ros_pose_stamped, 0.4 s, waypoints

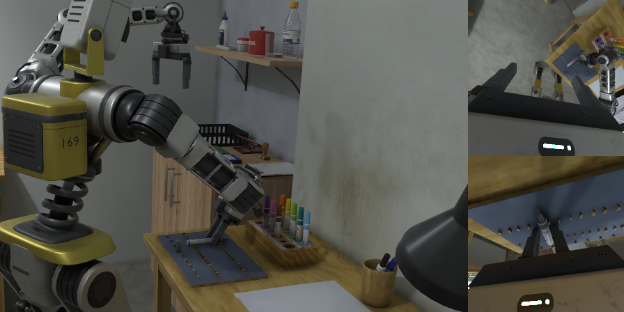R 423 -106 775, -42 27 -86, -53 -85 0, 25. L 487 129 1200, 0 0 -100, 0 -100 0, 110. Base. Camera -841 -1046 1400, 80 55 -23, 58 -81 6
right_pose: {position: {x: 0.4231, y: -0.1064, z: 0.7748}, orientation: {x: -0.928, y: 0.267, z: 0.250, w: 0.073}}
right_gripper: {position: 0.0255}
left_pose: {position: {x: 0.4874, y: 0.1288, z: 1.1999}, orientation: {x: 1.000, y: 0.000, z: 0.000, w: 0.000}}
left_gripper: {position: 0.1100}
base: {forward: 0.0000, left: 0.0000, turn_left: 0.000}

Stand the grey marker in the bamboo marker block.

right_pose: {position: {x: 0.4231, y: -0.1064, z: 0.7749}, orientation: {x: -0.928, y: 0.268, z: 0.250, w: 0.072}}
right_gripper: {position: 0.0005}
left_pose: {position: {x: 0.4874, y: 0.1288, z: 1.1998}, orientation: {x: 1.000, y: 0.000, z: 0.000, w: 0.000}}
